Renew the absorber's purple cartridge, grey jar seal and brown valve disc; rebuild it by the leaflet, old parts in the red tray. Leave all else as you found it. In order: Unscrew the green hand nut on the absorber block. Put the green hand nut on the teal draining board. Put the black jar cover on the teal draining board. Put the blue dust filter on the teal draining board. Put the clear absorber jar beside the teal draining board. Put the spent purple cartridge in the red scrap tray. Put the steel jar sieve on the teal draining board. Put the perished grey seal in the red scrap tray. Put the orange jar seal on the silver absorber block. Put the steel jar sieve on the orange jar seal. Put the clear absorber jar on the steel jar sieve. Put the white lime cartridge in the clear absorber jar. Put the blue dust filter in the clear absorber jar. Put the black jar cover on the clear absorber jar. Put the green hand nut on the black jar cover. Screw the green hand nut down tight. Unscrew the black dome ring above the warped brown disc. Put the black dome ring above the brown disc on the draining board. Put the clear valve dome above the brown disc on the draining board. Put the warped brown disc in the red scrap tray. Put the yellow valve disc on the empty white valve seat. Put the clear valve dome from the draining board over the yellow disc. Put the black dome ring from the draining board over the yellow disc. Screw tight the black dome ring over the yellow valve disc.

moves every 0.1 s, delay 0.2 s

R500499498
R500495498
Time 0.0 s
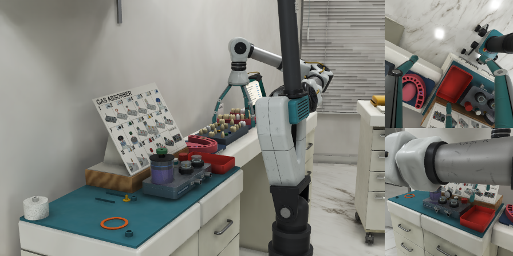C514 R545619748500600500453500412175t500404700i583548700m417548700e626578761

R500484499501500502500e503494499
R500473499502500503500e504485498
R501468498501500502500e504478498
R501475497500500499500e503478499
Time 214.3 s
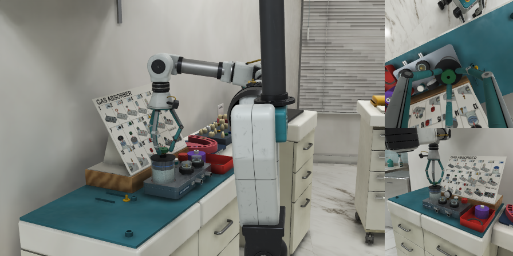C514 R474626670500600500401500484042t500473699i524513699m476515699e562564667

R500499499500437500500
R500498499500435501500
R501499499500434500500
R501499499500434500500
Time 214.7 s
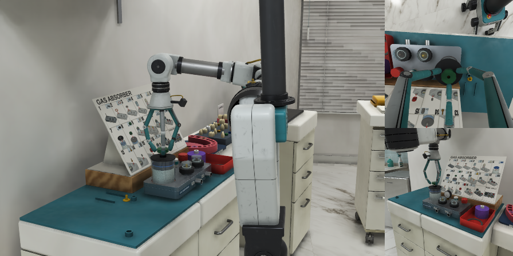C514 R474626671500600500426500433045t500471699i525514699m475515699e562564667

R501498498500435500500
R500498498500435500500e501502501
R501498498500435500500
R500499499500435501500
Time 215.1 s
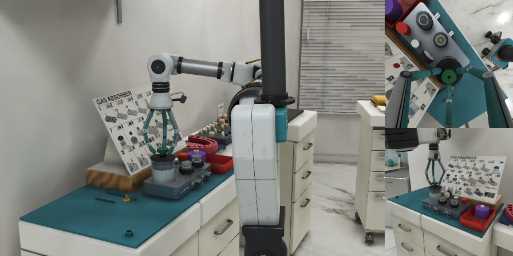C514 R474626671500600500499500400045t500471699i525514699m475515699e562564667

R501499499500435501500
R501499499500434500500
R501498498500434500500
R500498498500435500500
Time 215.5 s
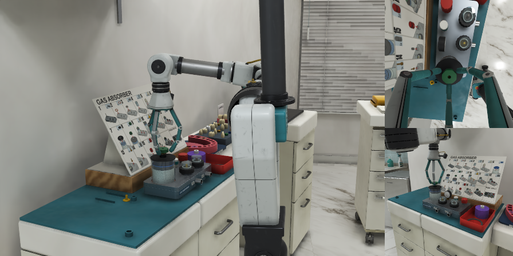C514 R474626671500600500572500430045t500471699i525514699m475515699e562564667

R501498499500435500500
R501499499500435500500
R501499499500435501500e501502501
R500498499500435501500
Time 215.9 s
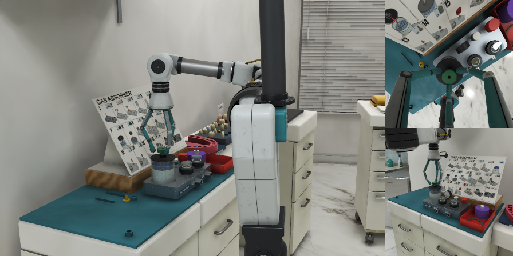C514 R474626671500600500600500505045t500471699i525514699m475515699e562564667

R501498498500434500500
R501498498500434500500
R501499498500434500500
R500499499500435500500
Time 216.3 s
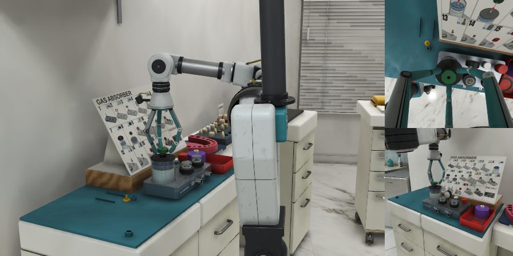C514 R474626671500600500565500576045t500471699i525514699m475515699e562564667

R501499499500435500500
R500498499500435500500
R501498499499435500500i499500500m501499500
R501498498500435500500t500504500i496498500m504497500
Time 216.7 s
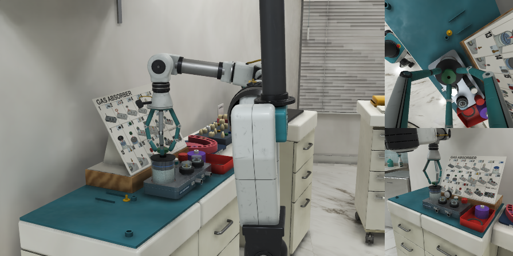C514 R474626671500600500489500599045t500471699i525514699m475515699e562564667

R501499498500435500500
R500498498500451500500i496497500m504497500
R501498499500473500500t500504500i496497500m504498500
Rm504498500
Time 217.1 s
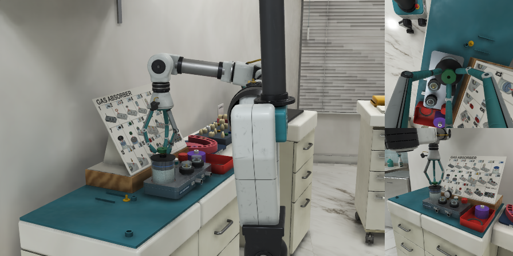C514 R474626671500600500420500560039t500474699i522513699m478513699e562564667

R501499499t500501500i498499499m502499499
Rt500505498i492495497m509496497
Rt500510497i485491495m515492495
Rt500513496i482490494m518490494
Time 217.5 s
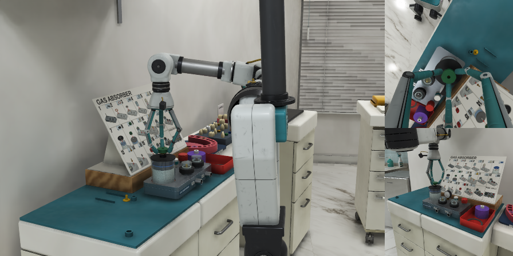C514 R474626671500600500408500540035t500475699i520512699m479511699e562564667

R501498499500506500500
R501498499500527500500
R501498499500548500500
R501499498500561500500e500502501
R501498498500565500500
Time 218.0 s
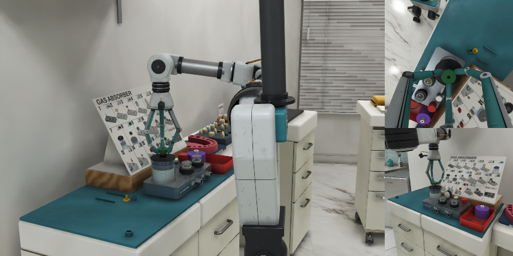C514 R474626671500600500413500550033t500476698i520510699m481511699e562564667

R500498498500565500500
R500498498500566500500
R501498498500566500500
R501498498500566500500
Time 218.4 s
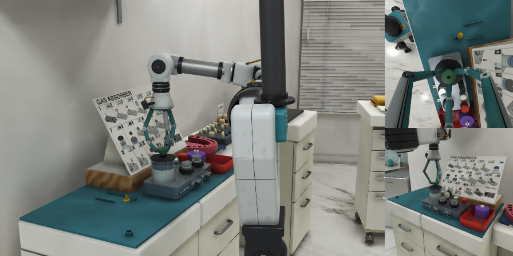C514 R474626671500600500473500596033t500477698i520510699m481512699e562564667

R501498498500566500500i482493494m516488494
R500498498500566500500
R500498498500566500500
R500499498500566500500
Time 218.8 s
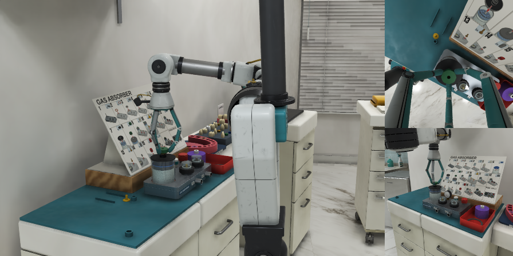C514 R474626671500600500552500585033t500477698i520511699m481511699e563564667

R500499498500566500500e499502501
R500498498500565500500
R500498498500565500500
R500499498500566499500
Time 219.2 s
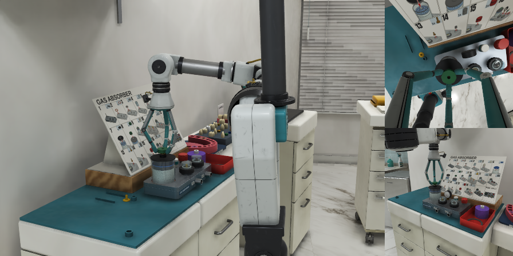C514 R474626671500600500598500520033t500477698i519511699m480511699e563564667

R500498498500566499500
R500498498501566500500
R500498498501566500500
R500498498501566500500
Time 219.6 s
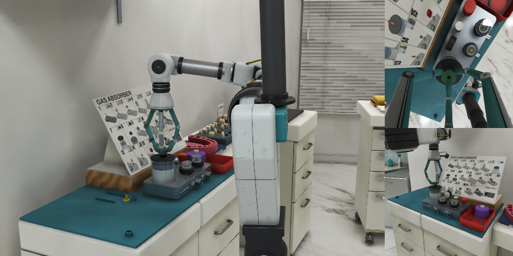C514 R474626671500600500581500442033t500477698i520511699m480511699e562564667

R500499498500566500500
R500498498500566500500
R500498499500566500500e500502501
R500498499500566500500
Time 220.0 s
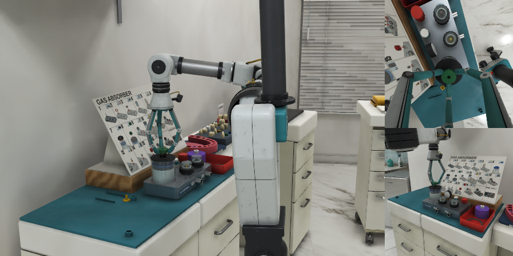C514 R474626671500600500513500401033t500477698i520511699m481511699e562564667

R500498499500566500500i481493494
R500499499501566500500t500507498i487496496m511493496
R500499499501566500500t500502499i497499499m503498499
R500498499500559500500t500499500i501500500m499500500
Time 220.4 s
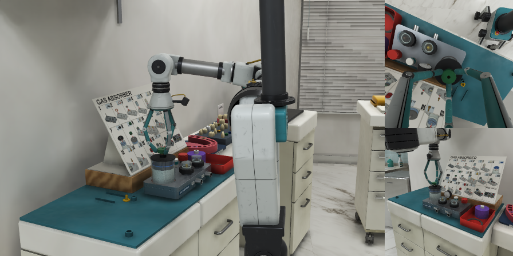C514 R474626671500600500436500423033t500477698i520511699m480511699e562564667

R500498499500538500500t500499500i501501500m499501500
Rt500499500i501502500m498501500
R501499498500505500500t500498500i501502500m498501500
Rt500497500i501502500m498501500
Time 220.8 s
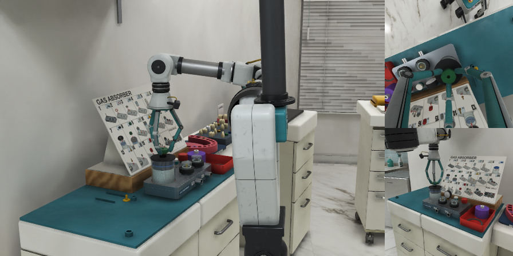C514 R474626671500600500401500483036t500475698i522511699m479512699e562564667

Rt500498500i502501500m498501500
R501499499500493500500i502502500m497502500
R501499499500472500500t500500501
R501498499500452500500t500499501i501501500
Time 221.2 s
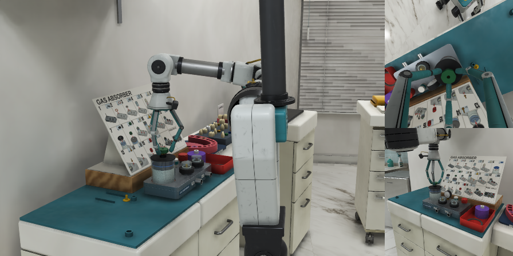C514 R474626671500600500401500488042t500472698i523513699m477513699e562564667

R501498499500439500500
R500498498500435500500
R500498498500434500500e500502501
R500499498500434500500
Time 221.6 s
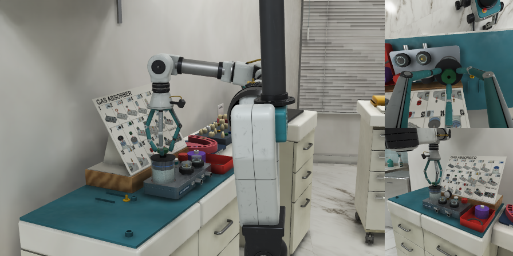C514 R474626671500600500418500443045t500471699i525515699m475515699e562564667

R501498499500435501500
R501499499500435501500
R501498499500435501500
R501498498500434500500
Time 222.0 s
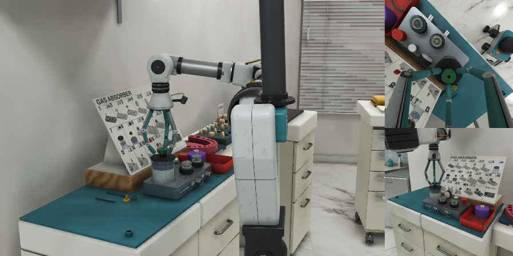C514 R474626671500600500486500401045t500471699i525515699m475515699e562564667

R501498498500434500500
R501499498500434500500
R500499499500434500500e500502501
R500498499500434501500
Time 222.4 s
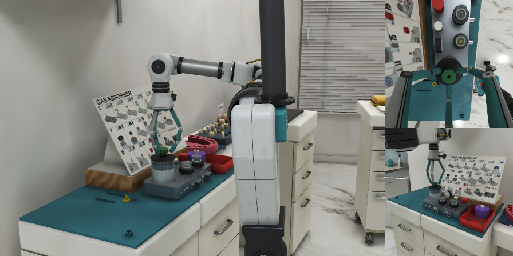C514 R474626671500600500563500422045t500471699i525515699m475515699e562564667

R500498499500434501500
R501498499500435501500
R501499498500435500500
R501499498500434500500
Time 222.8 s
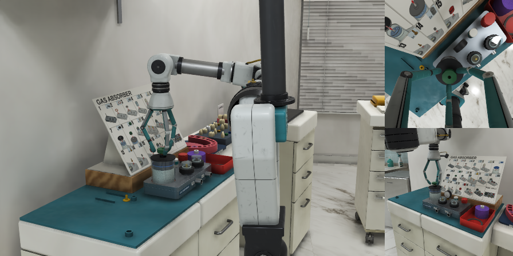C514 R474626671500600500600500493045t500471699i525515699m475515699e562564667

R501499498500434500500
R501498499500434500500
R501498499500434500500e500502501
R500498499500434501500
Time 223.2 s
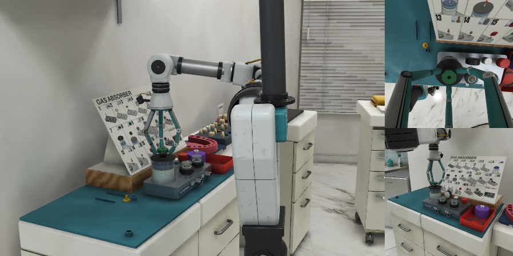C514 R474626671500600500573500568045t500471699i525515699m475515699e562564667

R500499499500435501500
R501499499500435500500
R501499498500434500500
R501499498500434500500t500504500i497498500m503498500
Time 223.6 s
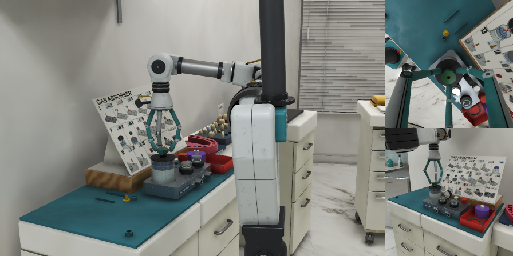C514 R474626671500600500500500600045t500471699i525515699m475515699e562564667

R501498499500434500500t500505500i496498500m504498500
R501498499500441500500i496498500m504498500
R500498499500462500500t500505500i496498500m504498500
R500499498500482500500t500500501i501500500m504498500
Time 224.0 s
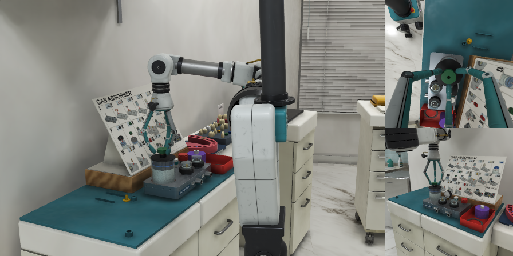C514 R474626671500600500427500568040t500474699i523513699m477513699e563564667

Rt500500499m500499500
Rt500506498i494496498m506497498
Rt500511496i487492496m512494496
R501498499500507500500t500508499i492495498m508496498
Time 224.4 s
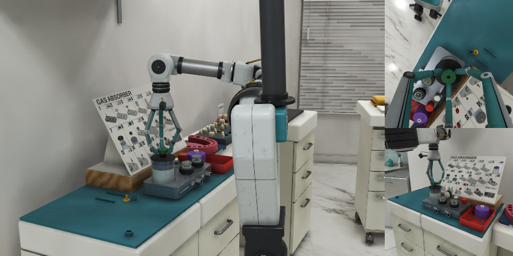C514 R474626671500600500408500539037t500474700i522513699m479512700e562564667

R501498499500528500500t500508498i493496498m509495497
R501498499500548500500t500509498i491495498m511494497e500502501
R500498499500561500500t500510497i488495496m511492496
R500498499500565500500i487495496m511491496
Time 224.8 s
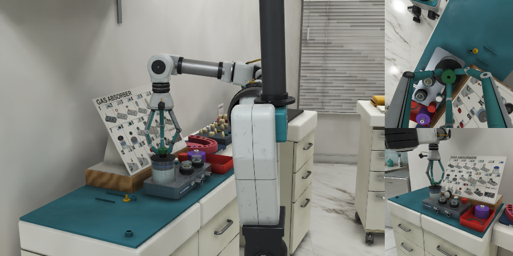C514 R474626671500600500413500550034t500476699i520511699m480512699e562564667

R500498499500566500500
R501498499501566500500t500510497i487495496m512491496
R501498498501566500500
R501498498500566500500m512491496
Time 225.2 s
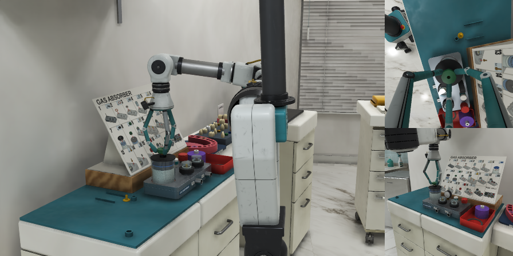C514 R474626671500600500473500596033t500477699i520511699m480512699e562564667

R501498499500566500500i486494496
R501498499500566500500t500510498m513490496
R501498498500566500500
R501498498500566500500t500511497m513489495e500502501
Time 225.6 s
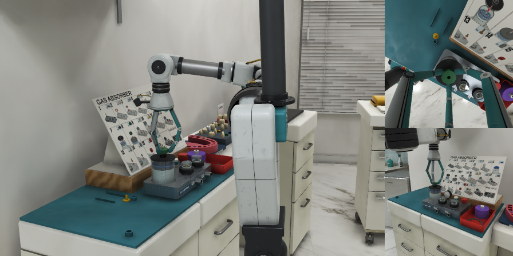C514 R474626671500600500552500585033t500477699i520511699m480512699e563564667

R501498498500565500500i485494496m514489495
R500498498500565500500t500512497i484494495
R500498498500566500500i484493495
R500498498500566500500i483493495m515488495
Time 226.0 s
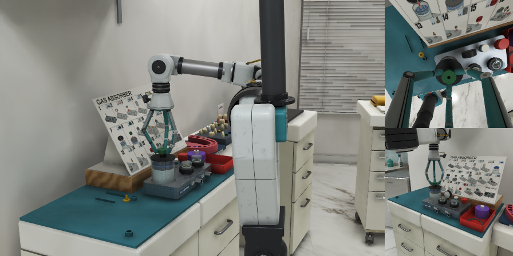C514 R474626671500600500598500520033t500477699i520511699m480512699e563564667

R501498498500566500500t500512497i482492495m516487494
R500498498500566499500
R500498498500566499500i482492494
R500498498500566500500
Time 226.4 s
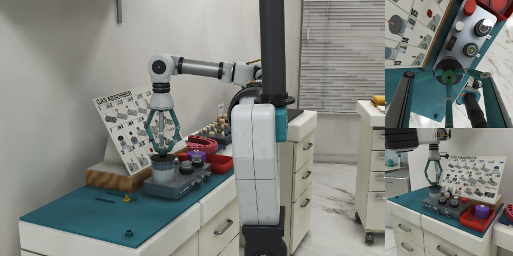C514 R474627671500600500581500442033t500477699i520511699m480512699e563564667

R500498498501566500500
R500498498501566500500
R500498498500566500500e499503501
R500498498500566500500
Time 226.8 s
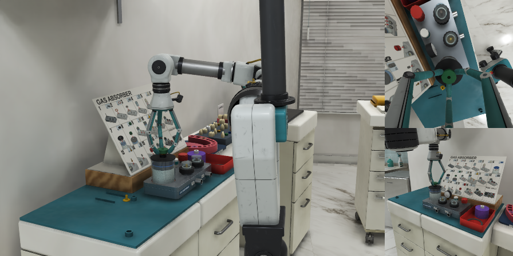C514 R474627671500600500513500401033t500477699i519511699m480512699e563564667

R500498499500566500500
R500499499500565500500t500509498i488496497m510492497
R500498499500565500500t500502499i497499499m502498499
R500498499500559500500t500499500i501500500m499500500
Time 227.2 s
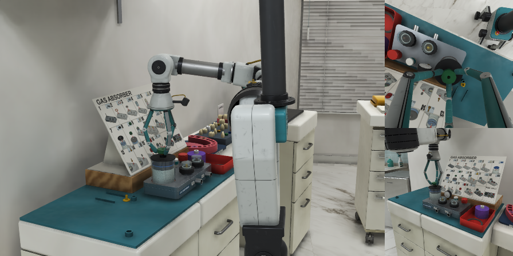C514 R474627671500600500436500423033t500477699i519511699m480511699e562564667

R500498499500539500500t500499500i501501500m499501500
Rt500499500i501502500m498501500
R501499499500505500500t500498500i501502500m498501500
Rt500496500i502503500m497502500
